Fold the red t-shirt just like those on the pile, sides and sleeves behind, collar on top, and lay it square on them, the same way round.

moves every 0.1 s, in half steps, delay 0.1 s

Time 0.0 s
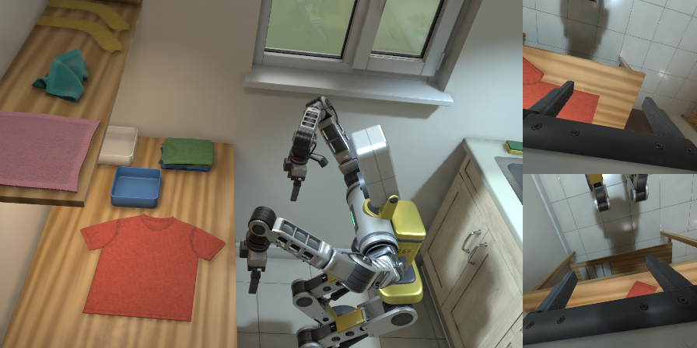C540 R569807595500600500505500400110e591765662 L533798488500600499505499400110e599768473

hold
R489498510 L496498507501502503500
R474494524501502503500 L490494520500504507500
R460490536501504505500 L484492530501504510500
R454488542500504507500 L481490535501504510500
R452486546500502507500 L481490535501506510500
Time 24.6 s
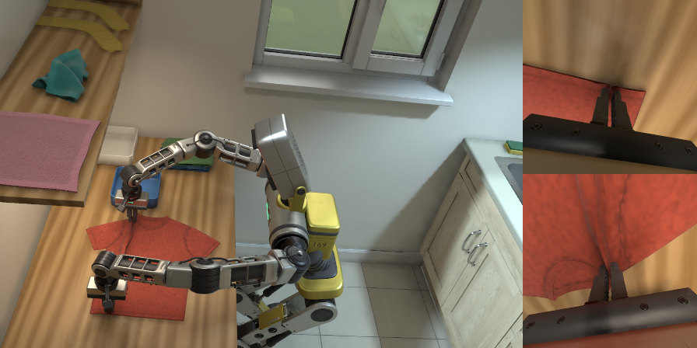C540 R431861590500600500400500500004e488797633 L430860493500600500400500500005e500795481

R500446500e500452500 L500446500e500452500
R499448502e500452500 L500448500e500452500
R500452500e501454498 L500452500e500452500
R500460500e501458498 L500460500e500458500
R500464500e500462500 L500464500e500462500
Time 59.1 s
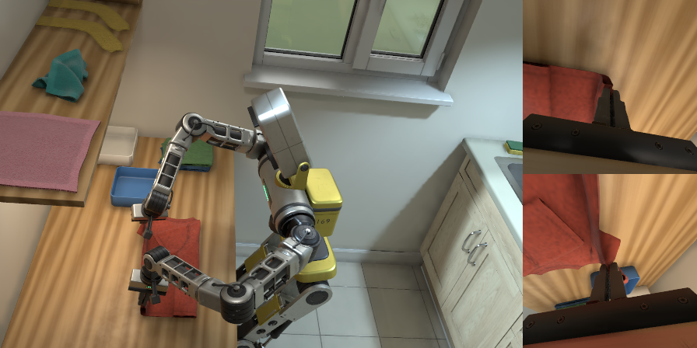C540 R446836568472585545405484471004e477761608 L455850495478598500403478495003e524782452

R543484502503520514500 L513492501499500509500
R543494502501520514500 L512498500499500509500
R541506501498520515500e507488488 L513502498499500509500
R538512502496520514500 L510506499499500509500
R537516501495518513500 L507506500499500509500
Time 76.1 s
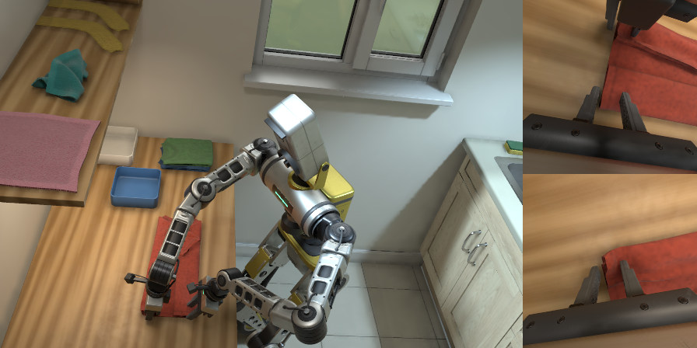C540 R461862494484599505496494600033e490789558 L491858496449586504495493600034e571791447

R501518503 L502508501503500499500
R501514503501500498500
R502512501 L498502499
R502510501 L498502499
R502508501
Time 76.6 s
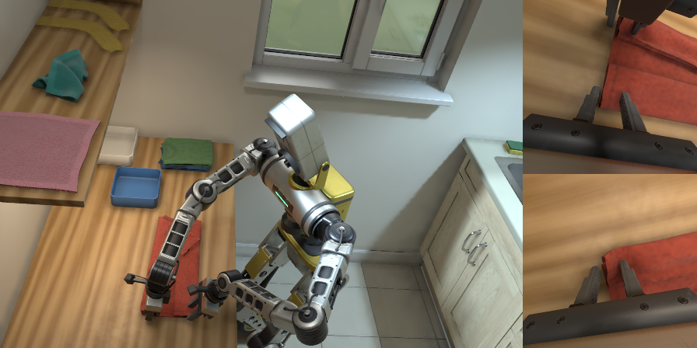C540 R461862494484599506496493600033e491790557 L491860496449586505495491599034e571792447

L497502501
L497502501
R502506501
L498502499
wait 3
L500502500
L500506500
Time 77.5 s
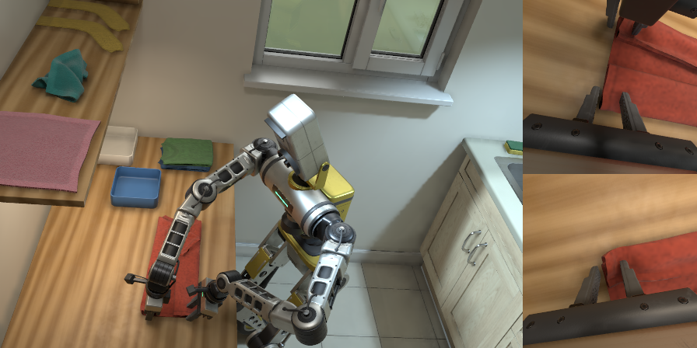C540 R461862494484599506496493600033e491790557 L491860496449586505495491600034e571792447

L500506500
L498504499
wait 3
R502508501 L498504499
hold
hold
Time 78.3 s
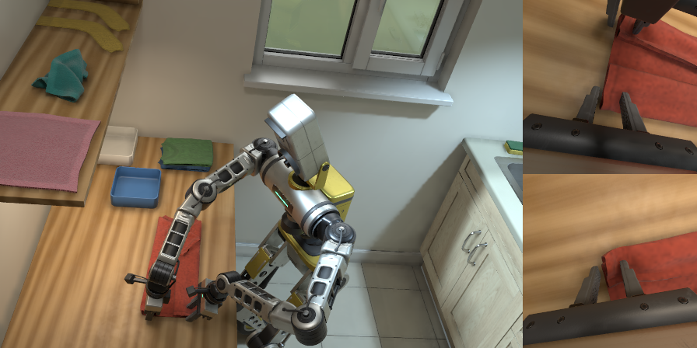C540 R461862494484599506496494600033e491790557 L491861496449586505495491599034e571793448

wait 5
L498504499
hold
hold
R502510501 L497506501
hold
R502508501500500500497 L499504502500500500496
R501508503
R501508503501500498496 L499506502500500500496
R501508505 L498506503
R501510505498498499495 L500506504500500500495
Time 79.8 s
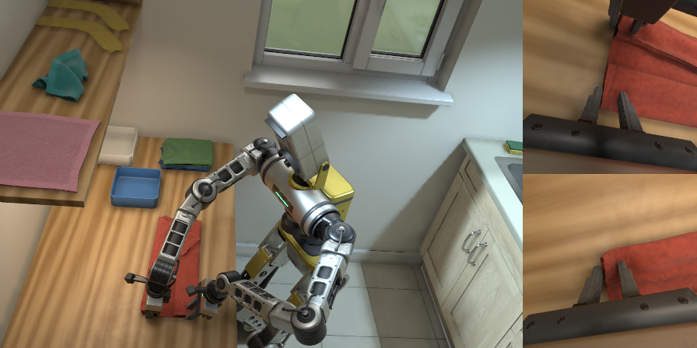C540 R461862495484598507496493600026e491790557 L491861496449586505495491599026e570793448

L500506504
R500508504500500500497 L500506504499500497497
R500508504
R500510504501500498495 L500506504501500498496
R501508505 L499508506500500500500
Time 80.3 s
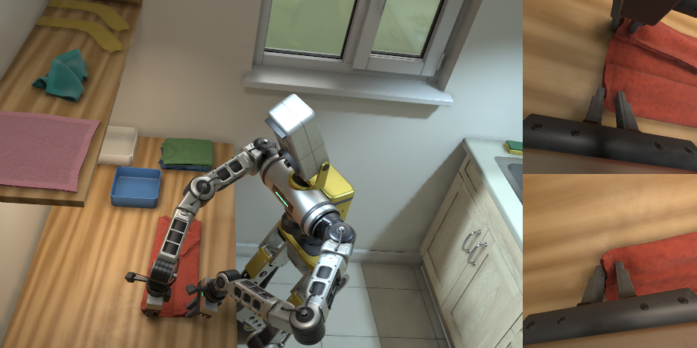C540 R461862496484598506496493600015e489789559 L490861497449586506496491599015e570793448

R500508504498500499496 L500508504500500500497
R499510506 L501506505
R499510506500500500497 L501508505499500497497
R500508507 L500508507
R500508504500500500497 L500508504501500498497
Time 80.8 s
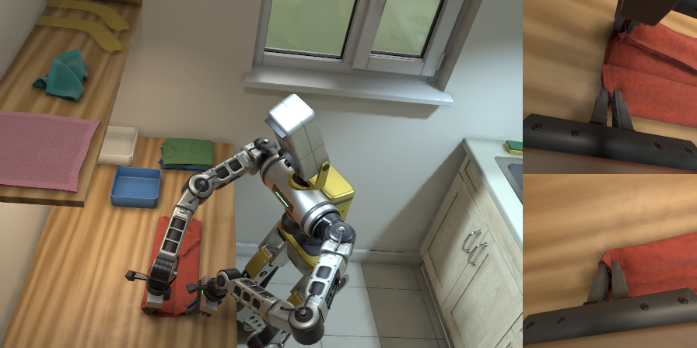C540 R461862497484599506496494600008e487788561 L490861498449586505495492600009e569794448

R500508504 L500508504
R500510504
hold
L501508503
R498510503501500498490 L501508503501500498490
hold
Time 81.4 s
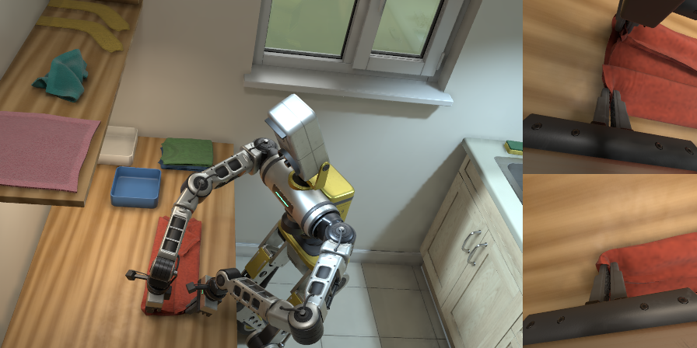C540 R461862497484599505496494600004e487787561 L490861499449586505495491600004e569794448

hold
hold
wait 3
R499504506504500500500 L500504504497500498500
R499496509 L500496507495500497500
R499490509 L501490510
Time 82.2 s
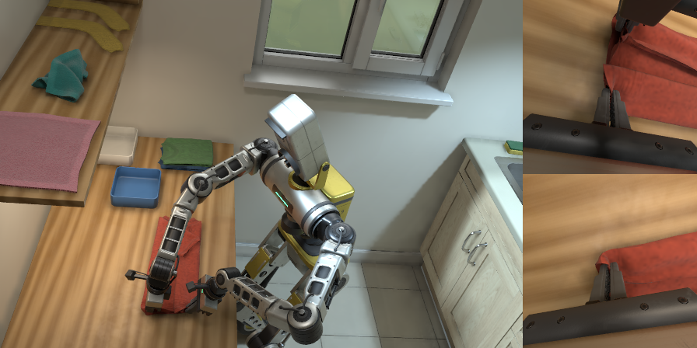C540 R461862498484598507495492600004e487787561 L490861499450586504495493600004e568794449

R498482511498500499500 L500482512498500499500
R500476512497500501500 L499476513497500498500
R500474516497500501500 L500474516496500500500
R500472519496500500500 L499472518496500500500
R499470521496500500500 L499470521496500500500
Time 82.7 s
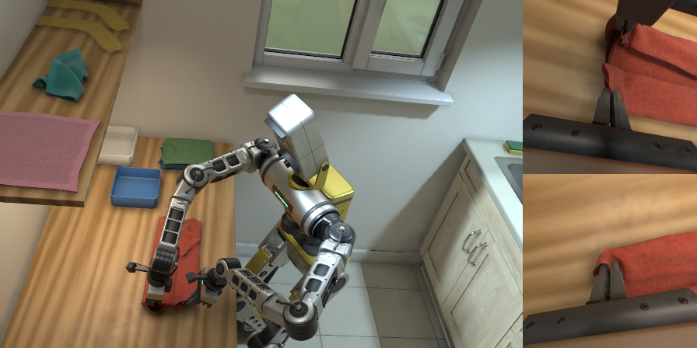C540 R461856502484599504495495600004e482781567 L490855503450587501495496600004e564791450

R498468522496500500500 L498468522496500500500
R500466523494500499500 L499470525496500500500
R501466526494500499500 L500468528493500500500
R499466529494500499500 L499464529493502500500e469474516
R500466531494500499500 L499466529494500499500
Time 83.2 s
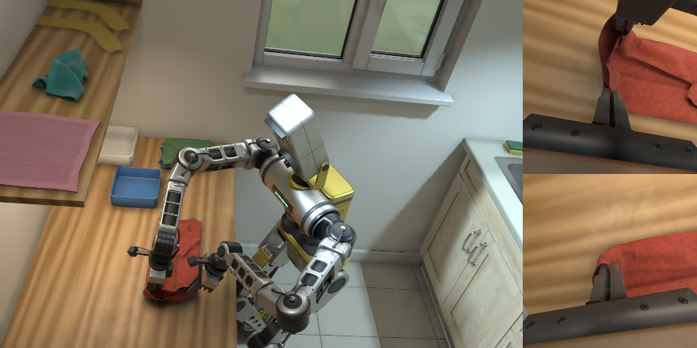C540 R461847508484599499495500600004e476772578 L490846510450587497495501600004e558786453

R500466531494500499500 L499468529494500499500
R500466531496500500500 L499466532493500500500
R499464532494500499500 L501464533493500500500
R498464534493500500500 L500466535493500500500
R498466534493502500500 L498466534493500500500
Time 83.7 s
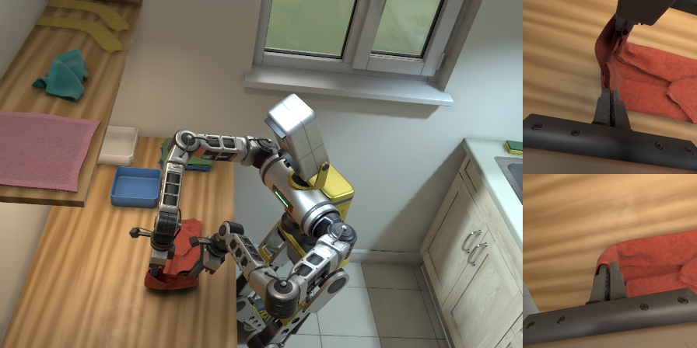C540 R460838516485599494495506600004e473766588 L490837517451587492495507600004e551781458

R500466535494502499500 L497466536494500499500
R499466537494500499500 L499466537492500498500
R499468537493500500500 L499468537493500500500
R500470535493500500500 L500470535493500500500e474470536
R500470535494500499500 L500470535493500500500
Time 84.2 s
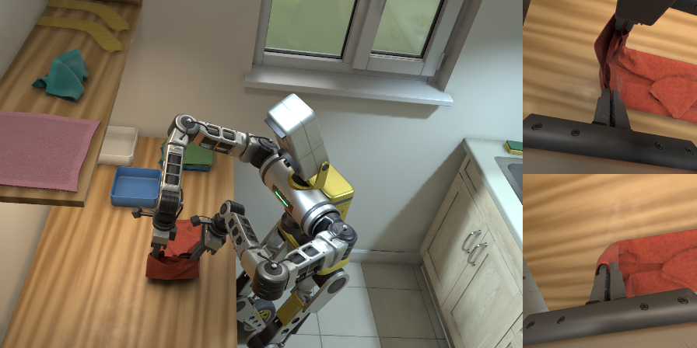C540 R460829525484598487496512599004e471761602 L489829527451586486495513599004e543775467

R499468537494500499500 L499470537494500499500
R499470537494500499500 L498472538494500499500
R498474534496500500500 L499474537
R498478534496500500500 L498476534495500501500
R499478532496500500500 L499480529
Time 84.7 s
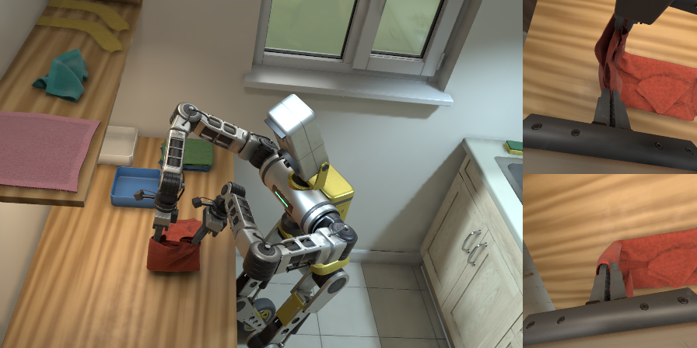C540 R460821536485597482496518598004e471758617 L489820538451585481495519598004e535768479

R500482528496500500500e507492535 L500482528496502500500
R499486521 L500486523
R500494512 L500494512497500501500
hold
R500500500
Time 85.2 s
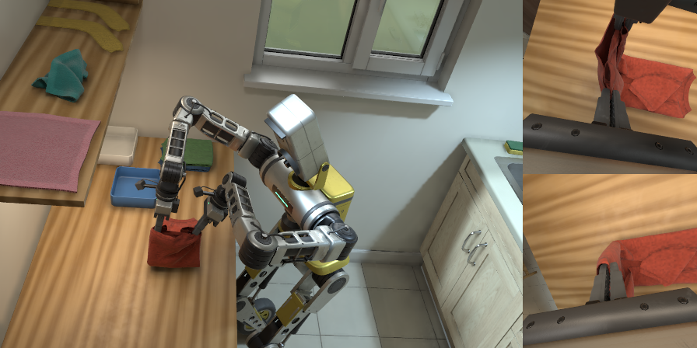C540 R460818541485597480496520598004e472757623 L489818542451585479496521598004e533766484

hold
L500500500
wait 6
R499500497 B500500498
L499500497 B500500497
R502500497498498499500 L500500496500498500500 B500500495
R503500495 L500500496 B500500494
R501500494 L503500495 B500500492
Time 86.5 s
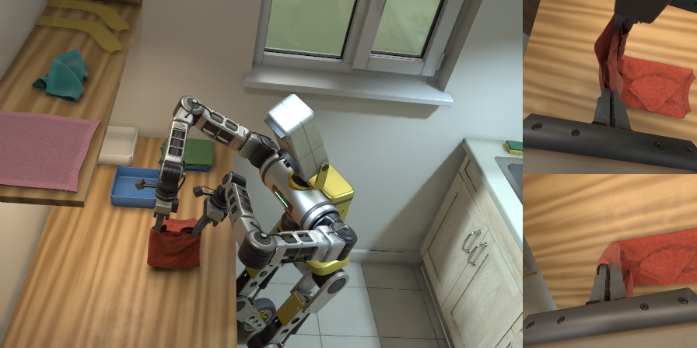C540 R460818541485597480496520598004e473757624 L489818543451585480496521598004e532766484

R501500491500498500500 L502500492500498500500 B500500491
R503500488 L503500490500496500500 B500500490
R504500486500496500500 L503500490 B500500489
R503500483499496502500 L504500489498496499500 B500500487
R504500481499496502500 L504500486498496499500 B500500485
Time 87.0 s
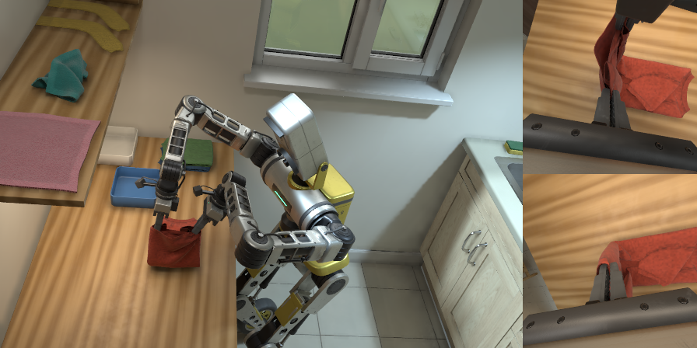C540 R459818543485597480497520598004e475757625 L488818544451585481498521598004e530765484

R505500480500496500500 L505500484500494500500 B500500484
R507500476500494500500 L504500481500494500500 B500500484
R507500474500494500500 L505500480500494500500 B500500483
R505500473500494500500 L507500481500494500500 B500500481
R505500473498494499500 L506500478500494500500 B500500480
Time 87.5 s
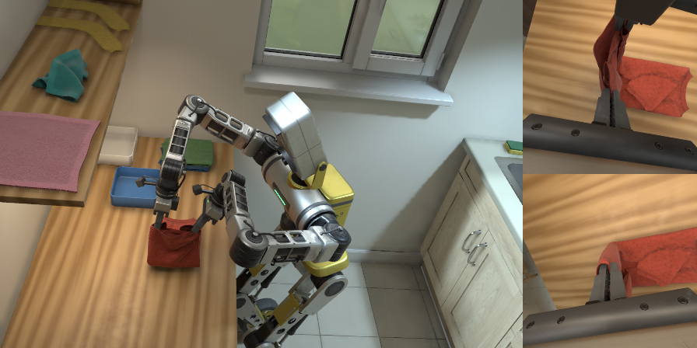C540 R459818544485597480498520598004e477757626 L488818545451585481498521598004e526765484

R506500471498492499500 L506500478500494500500 B500500479
R508500467500492500500 L507500476500492500500 B500500479
R509500466500492500500 L508500475498490499500 B500500478
R509500466499492502500 L508500472498492499500 B500500477
R507500465499492502500 L508498472500492500500 B500500477
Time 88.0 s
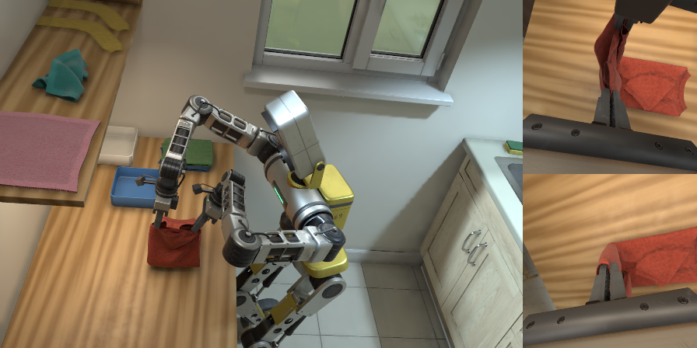C540 R459818545485597480499520598004e481757627 L488818546451585481499521598004e521765484

R508500463500492500500 L508500472500492500500 B500500476
R509500461500490500500 L508500472500490500500 B500500476
R509500461498490499500 L509500473500490500500 B500500475
R509498461498490499500 L509500470500490500500 B500500475
R508500460500492500500 L510500468498490499500 B500500475
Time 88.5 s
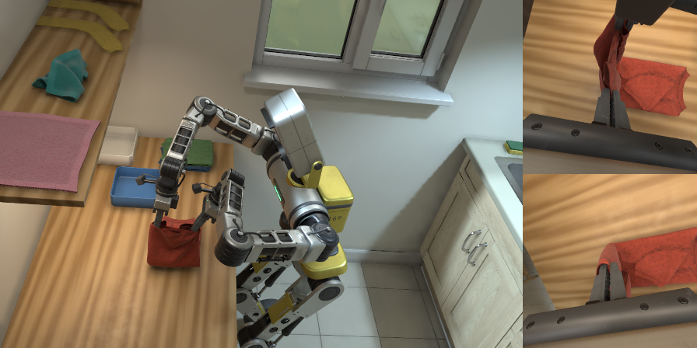C540 R458818546485597480500520598004e485758627 L488818546450585482500521598004e515766485

R509500458500492500500 L510500468498490499500 B500500475
R510500457500490500500 L510500468500490500500 B500500475
R509498458499490502500e501494463 L510500468500490500500 B500500475
R510500460499490502500 L510500468500490500500 B500500475
R510500460500490500500 L509500470499492502500 B500500475
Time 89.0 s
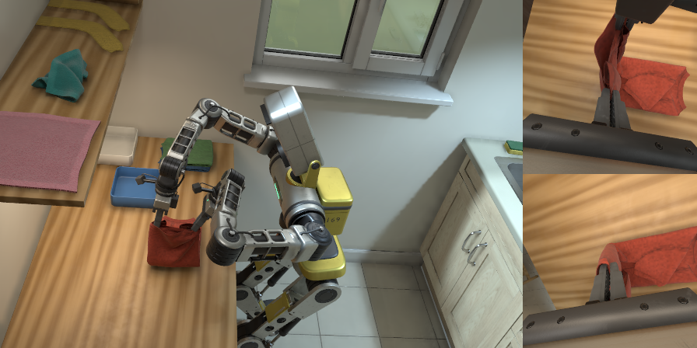C540 R458818546484597480500520598004e490758625 L488818546451585482500521598004e510766485

R509500458500490500500 L507500469500490500500 B500500475
R509500458500490500500 L507498469498490499500 B500500476
R509500461498492499500 L510498468498490499500 B500500477
R509500461498492499500 L509500470500490500500 B500500478
R508500460500490500500 L509500470500492500500e513494475 B500500478
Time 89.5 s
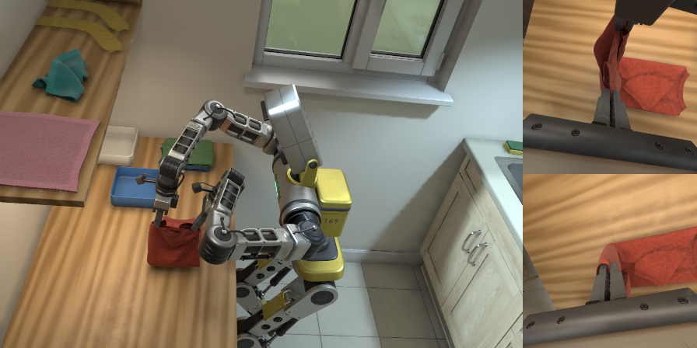C540 R458818546484597480500520598004e494759624 L488817546451585481500521598004e505766485

R508500460500490500500 L508500472500492500500 B500500478
R508500463499492502500 L509500473500492500500 B500500479
R509500466499492502500 L508500475498490499500 B500500481
R509500466500492500500 L507500474498492499500 B500500482
R506500466500492500500 L507500474500492500500 B500500483
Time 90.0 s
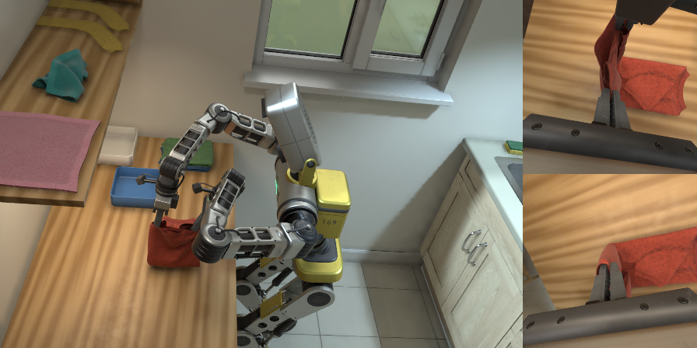C540 R459818546484597480499520598004e498761622 L488817546451585481500521598004e501765486

R507500469500492500500 L507500476500492500500 B500500483
R508500472500494500500 L508500479499494502500 B500500485
R507500474498494499500 L505500480499494502500 B500500486
R505500473498494499500 L505500480500494500500 B500500487
R504500477500496500500 L504500481500494500500 B500500488
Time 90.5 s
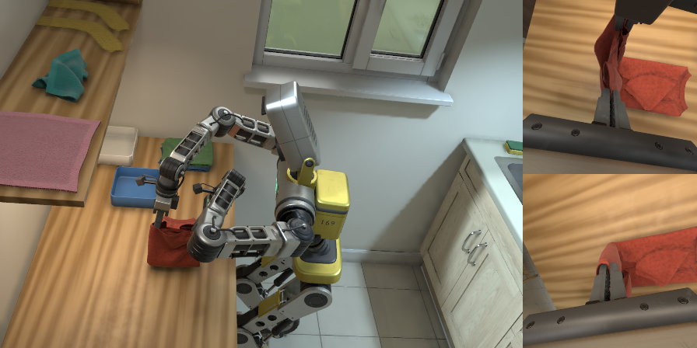C540 R459818545485597480499520598004e500762619 L488818545450585481499521598004e498766486

R505500480500496500500 L505500484500494500500 B500500490
R504498481499496502500 L504500486 B500500492
R504500481500496500500 L504500486498496499500 B500500493
R503500483500496500500 L504500489 B500500494
R503500488500496500500 L503500490500496500500 B500500495
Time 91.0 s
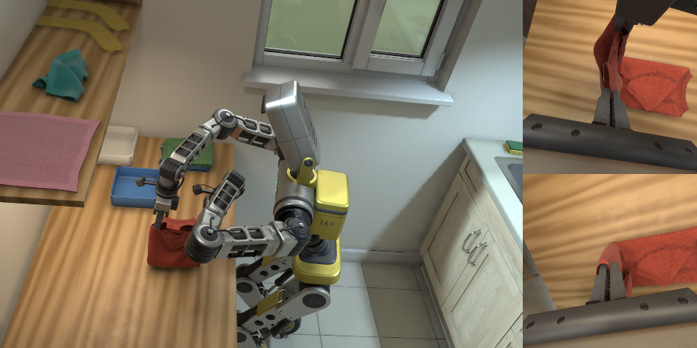C540 R459818543485597480498520598004e502763617 L488818544451585480498521598004e497766486

R501500491 L502500492
R501500491500498500500 L501500494500498500500
R502500492 L500500496
hold
R501500498 L501500498
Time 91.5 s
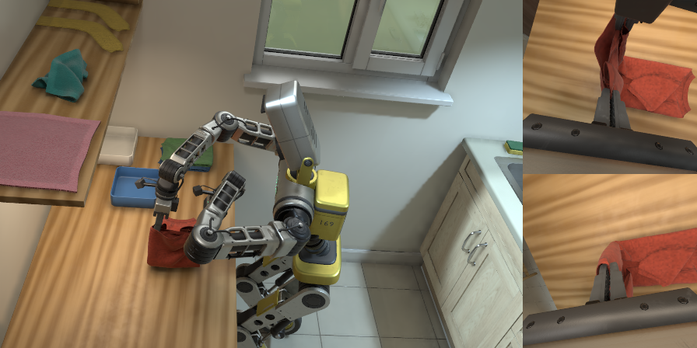C540 R459818542485597480497520598004e503763616 L488818543451585480497521598004e497766485

hold
hold
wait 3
R500492512498498499500 L501490510500498500500e500480512
R500486523497498501500 L503482523e501460526
R501494533496498500500 L502492532499498502500e499456541
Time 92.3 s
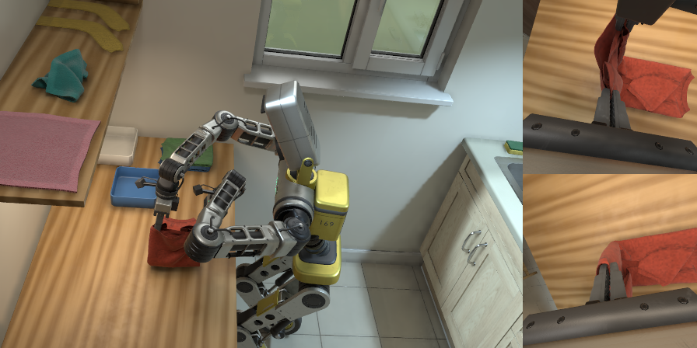C540 R459817544485597479496520598004e503762618 L489816545451585480496521598004e497762487

R500508535496500500500 L500508535497498501500e495462548
R499518537496500500500 L499518537496500500500e493468554
R500520539496500500500 L500520539496500500500e493472559
R499522541494500499500 L500522539496500500500e491488562
R499526541494500499500 L499524541495500501500e486500559
